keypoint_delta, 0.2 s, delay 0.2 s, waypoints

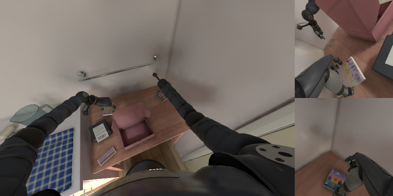R 139 649 611, -20 95 24, 78 0 63, 70, tips 15 -12 123, 15 104 124, 7 44 74, -10 40 66, -22 39 60. L -309 677 422, -3 98 18, -99 -1 -16, 55, tips 15 1 124, 15 -93 125, 6 -45 63, -10 -42 56, -22 -41 51. Base. Head -10 52. Camera 762, 0 79 62, 100 0 0

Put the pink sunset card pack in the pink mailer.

R499499501506501500499501494t500501500i500501499m500500500r500501499l500500500 L500475500516501503487501498t500487501i501514501m500501501r501501500l500500500 B500500500 E497500
